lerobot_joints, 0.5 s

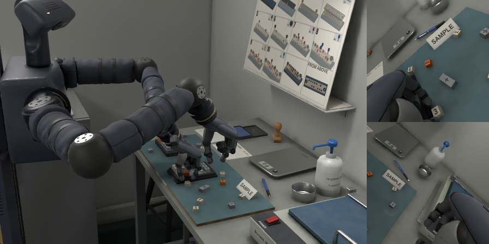R joints 105 75 -90 111 86 -73 24, 506 -344 223, -8 -1 -100, 97 21 -9, 12, tips 15 28 124, 15 66 126, 6 43 74, -10 40 66, -21 39 60. L joints 90 1 -105 95 57 -83 106, 488 -95 42, -7 0 -100, -99 -10 7, 11, tips 15 -28 125, 15 -65 125, 6 -43 74, -10 -40 66, -22 -39 60. Torso joints 577. Base. Camera 143 -1485 793, 21 91 -36, 97 -23 1
{"right_j1.pos": 105.2, "right_j2.pos": 75.4, "right_j3.pos": -89.5, "right_j4.pos": 110.5, "right_j5.pos": 86.3, "right_j6.pos": -73.3, "right_j7.pos": 24.3, "right_grip.pos": 12, "right_thumb_x.pos": 15.4, "right_thumb_y.pos": 28.0, "right_thumb_z.pos": 124.4, "right_index_x.pos": 14.8, "right_index_y.pos": 65.7, "right_index_z.pos": 125.6, "right_middle_x.pos": 6.2, "right_middle_y.pos": 43.4, "right_middle_z.pos": 74.3, "right_ring_x.pos": -9.7, "right_ring_y.pos": 40.4, "right_ring_z.pos": 66.4, "right_little_x.pos": -20.9, "right_little_y.pos": 39.4, "right_little_z.pos": 59.9, "left_j1.pos": 90.4, "left_j2.pos": 0.9, "left_j3.pos": -105.0, "left_j4.pos": 95.3, "left_j5.pos": 56.6, "left_j6.pos": -83.0, "left_j7.pos": 106.2, "left_grip.pos": 12, "left_thumb_x.pos": 15.2, "left_thumb_y.pos": -27.8, "left_thumb_z.pos": 124.7, "left_index_x.pos": 15.3, "left_index_y.pos": -65.3, "left_index_z.pos": 125.3, "left_middle_x.pos": 6.5, "left_middle_y.pos": -43.2, "left_middle_z.pos": 74.3, "left_ring_x.pos": -9.7, "left_ring_y.pos": -40.0, "left_ring_z.pos": 66.3, "left_little_x.pos": -21.6, "left_little_y.pos": -39.0, "left_little_z.pos": 59.8, "t1.pos": 577.0, "forward.pos": 0.0, "left.pos": 0.0, "turn_left.pos": 0.0}

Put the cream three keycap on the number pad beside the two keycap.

{"right_j1.pos": 105.2, "right_j2.pos": 75.5, "right_j3.pos": -89.5, "right_j4.pos": 110.6, "right_j5.pos": 86.3, "right_j6.pos": -73.3, "right_j7.pos": 24.3, "right_grip.pos": 11, "right_thumb_x.pos": 15.3, "right_thumb_y.pos": 28.3, "right_thumb_z.pos": 124.5, "right_index_x.pos": 14.5, "right_index_y.pos": 65.5, "right_index_z.pos": 125.5, "right_middle_x.pos": 6.1, "right_middle_y.pos": 43.5, "right_middle_z.pos": 74.6, "right_ring_x.pos": -9.8, "right_ring_y.pos": 40.4, "right_ring_z.pos": 66.6, "right_little_x.pos": -20.7, "right_little_y.pos": 39.4, "right_little_z.pos": 60.0, "left_j1.pos": 88.7, "left_j2.pos": 0.5, "left_j3.pos": -106.1, "left_j4.pos": 94.2, "left_j5.pos": 54.8, "left_j6.pos": -82.0, "left_j7.pos": 106.7, "left_grip.pos": 2, "left_thumb_x.pos": 15.2, "left_thumb_y.pos": -34.8, "left_thumb_z.pos": 124.7, "left_index_x.pos": 15.3, "left_index_y.pos": -59.5, "left_index_z.pos": 125.4, "left_middle_x.pos": 6.5, "left_middle_y.pos": -43.5, "left_middle_z.pos": 73.6, "left_ring_x.pos": -9.8, "left_ring_y.pos": -40.0, "left_ring_z.pos": 66.6, "left_little_x.pos": -20.7, "left_little_y.pos": -39.1, "left_little_z.pos": 59.1, "t1.pos": 577.0, "forward.pos": 0.0, "left.pos": 0.0, "turn_left.pos": 0.0}
